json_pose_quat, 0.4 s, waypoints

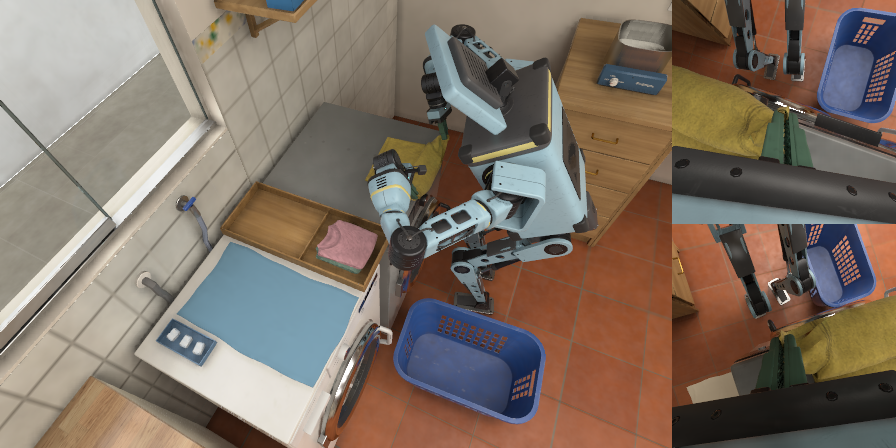R 278 -145 898, -35 32 -88, 27 94 23, 3. L 339 165 897, -43 -19 -88, 6 97 -24, 4. Base. Camera 244 1070 2023, 24 -53 -82, -95 -28 -10
{"right": {"position": [0.278, -0.145, 0.898], "rotation": [0.197, -0.112, -0.964, -0.141], "gripper": 0.003}, "left": {"position": [0.339, 0.165, 0.897], "rotation": [0.214, -0.056, -0.969, 0.111], "gripper": 0.004}, "base": [0.000, 0.000, 0.000]}

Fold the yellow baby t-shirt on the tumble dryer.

{"right": {"position": [0.294, -0.149, 0.878], "rotation": [0.167, -0.108, -0.970, -0.142], "gripper": 0.018}, "left": {"position": [0.355, 0.164, 0.878], "rotation": [0.185, -0.060, -0.974, 0.114], "gripper": 0.019}}
